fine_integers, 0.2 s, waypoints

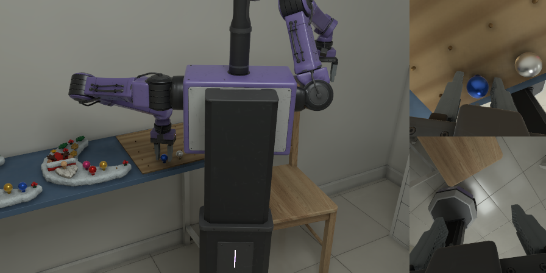R 451 -349 344, 0 0 -100, 0 -100 0, 94. L 334 276 34, 0 0 -100, -18 -98 0, 41. Base. Camera -1256 80 927, 89 2 -45, 2 -100 1
45106,-34852,34356,31415,0,11,9400,33434,27569,3420,-31274,2888,20,4133,0,0,0

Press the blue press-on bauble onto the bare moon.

45088,-34858,34353,31417,-1,18,9400,33390,27538,3299,-31277,2898,15,4133,-1,-1,0
